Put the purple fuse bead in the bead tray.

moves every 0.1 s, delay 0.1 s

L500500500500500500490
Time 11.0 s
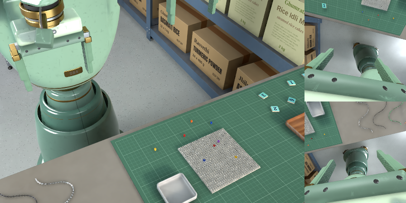C543 R453602374499600500411499454110e381550367 L524599433500600500411500454110e559565494

L501504495
L504510487500500500477
R499499501 L508518476
L511525467500500500483
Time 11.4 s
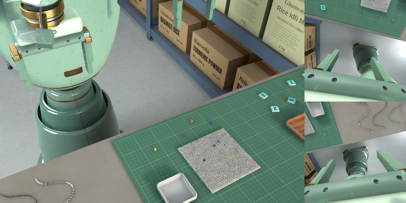C543 R453602374499600500411499454110e381551367 L525602430500600500411500454083e559565492

L513530463
R500500500 L513531462499500499483
L513532462
L513532462499500500482
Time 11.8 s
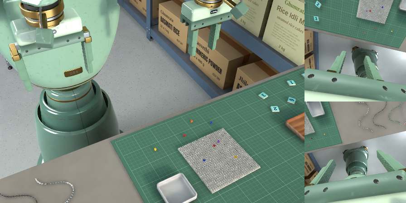C543 R453602374499600500411499454110e381550367 L530614414500600500411500454048e559571481

L513533463
L512534464499500499490
L512536465499500499500
L511536467
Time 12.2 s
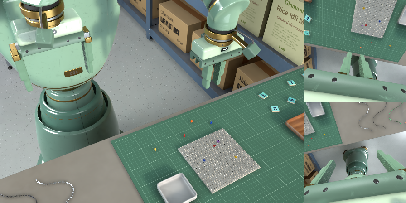C543 R453602374499600500411499454110e381550367 L535629399500600501411500454020e557579469

L511539469
L510541471
L508539477
L505533484
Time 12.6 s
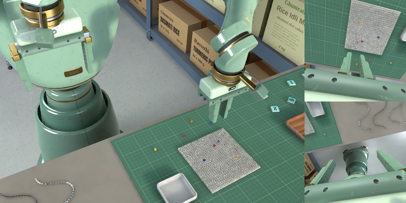C543 R453602374499600500411499454110e381550367 L539645386500600501411500454020e553589458

L503525491
L502517496
L500510499
hold
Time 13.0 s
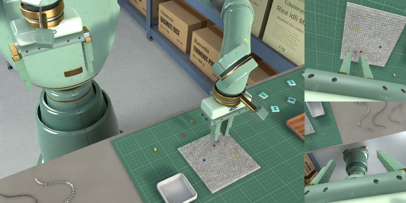C543 R453602374499600500411499454110e381550367 L541655382500600500411500454020e551595454

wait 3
L500499500
L500498500
hold
hold
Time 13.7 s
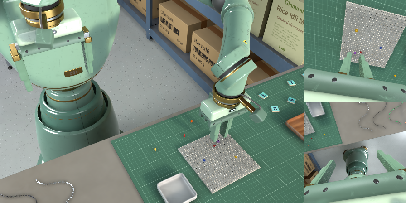C543 R453602374499600500411499454110e381550367 L541655382500600500411500454020e551596455

hold
L500500501500498500500
L500500500500491500500
L500501500500485500500
L500501500501482501500
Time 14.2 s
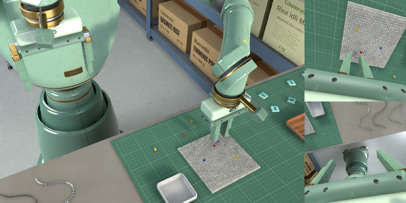C543 R453602374499600500411499454110e381550367 L541655382500600500414500450020e551595454

L501502500501481501500
L501501500500481501500
L500502500500481500500
L500501500500482500500
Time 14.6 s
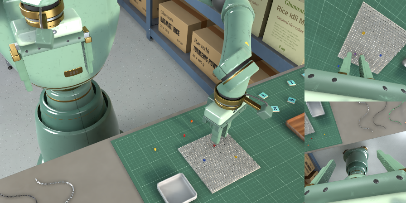C543 R453602374499600500411499454110e381550367 L541656382499600501430499429020e550595454

L500501499500482500500
L501501500500481501500
L501501500500481501500
L501501500500482500500
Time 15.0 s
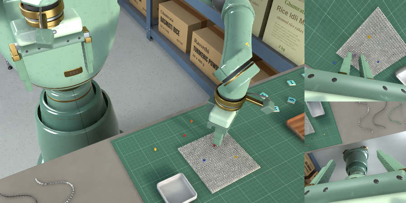C543 R453602374499600500411499454110e381550367 L541657382498600501452499412020e550594453

L500502500500484500500
L500503500500490500500
L500504500
L500504500
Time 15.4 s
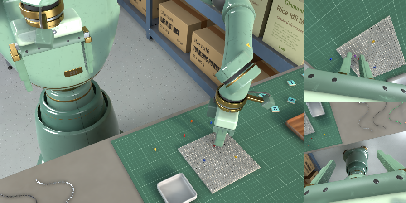C543 R453602374499600500411499454110e381550367 L542658382497600500472499404020e550594453

L499504501500500500500
L499504501
L500499500
hold
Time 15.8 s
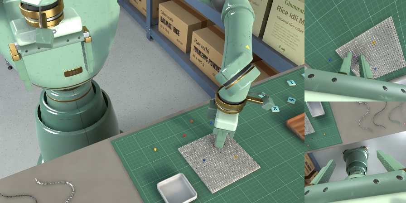C543 R453602374499600500411499454110e381550367 L542659382498600500473499404020e550594453

hold
L499500501
hold
hold
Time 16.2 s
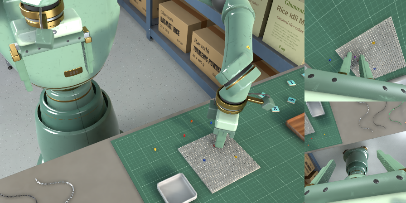C543 R453602374499600500411499454110e381550367 L542659381497600500473500404020e550594453

hold
L499500501500500500492
hold
L500500501500500500494
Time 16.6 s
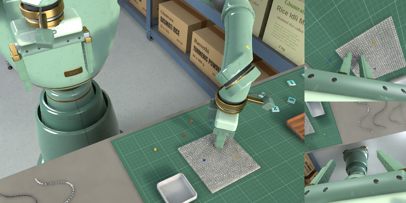C543 R453602374499600500411499454110e381550367 L542659381497600500473499404014e550594453

hold
L500500500500500500497
hold
L500501500
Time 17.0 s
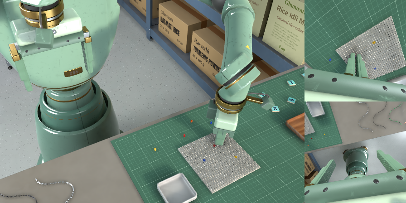C543 R453602374499600500411499454110e381550367 L542659382497600500473499404004e550594453

L500505500
L500508499500498500500
L500509499501486500500
L500509499501472500500
L500509499501464500500
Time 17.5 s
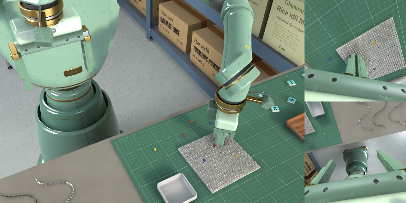C543 R453602374499600500411499454110e381550367 L542659382498600500480500402004e550594453

L500508499501465500500
L500503500501477500500
L500498500500491500500
L500496500
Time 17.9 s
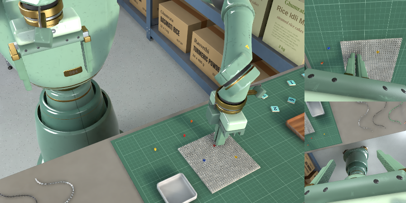C543 R453602374499600500411499454110e381551367 L541659382497600501523501403004e550593452

L500494501
hold
L500498500
hold
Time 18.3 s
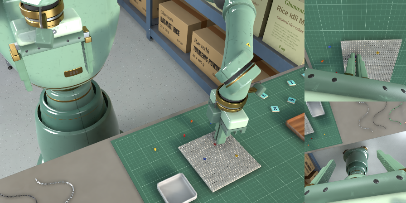C543 R453602374499600500411499454110e381550367 L542658382497600500524501403004e550592453

hold
L499499501
hold
L500502500499500501500
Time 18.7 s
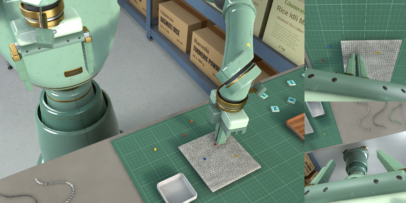C543 R453602374499600500411499454110e381550367 L542658382497600500524501403004e550592453

L500506500498500503500
L500508501498500504500
L500508501498501504500
L500508501499507503500
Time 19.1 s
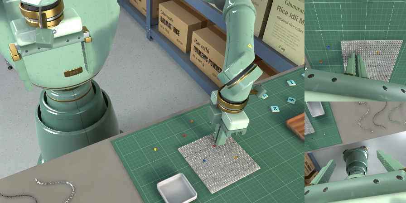C543 R453602374499600500411499454110e381550367 L541659381494600498524500403004e551593454

L500508501500514502500
L500508501501518501500
L500508501501519500500
L500508501501519500500
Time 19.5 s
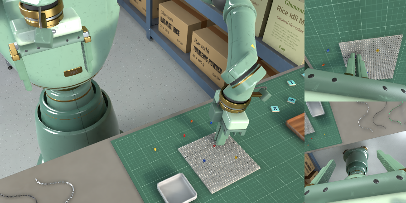C543 R453602374499600500411499454110e381550367 L542659381491600498509499400004e550594454

L500509501500520500500
L500509501500520500500
L500509502501519500500
L500509502501518500500
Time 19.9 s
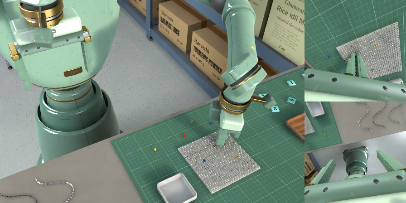C543 R453602374499600500411499454110e381551367 L542659381492600500482499402004e550595453

L500509502501519501500
L499508502501519501500
L499508502501519500500
L499508502501519500500
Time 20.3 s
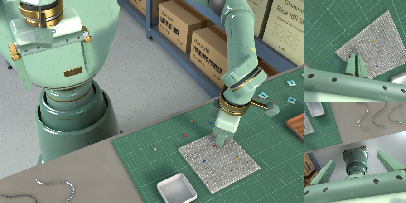C543 R453602374499600500411499454110e381550367 L542659381492600503458499409004e549596452

L500509502501520500500
L500509502501519501500
L500508502501518501500
L500503502500512500500
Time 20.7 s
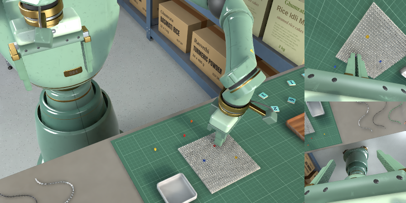C543 R453602374499600500411499454110e381550367 L542659381493600505435499424004e548597451

L500498502499505498500
L500496502498501498500
L499494501497500497500
hold
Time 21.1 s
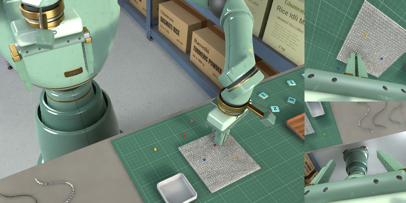C543 R453602374499600500411499454110e381551367 L542659382496600504428500431004e549597452

L500498500
hold
hold
L499499501499500499520
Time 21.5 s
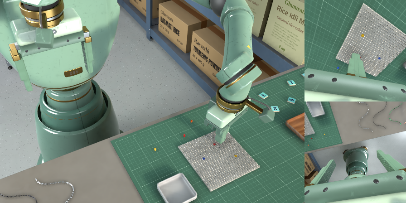C543 R453602374499600500411499454110e381550367 L542658382497600502428500431000e549597453

L499498502498500497500
hold
L499499502
L499499502
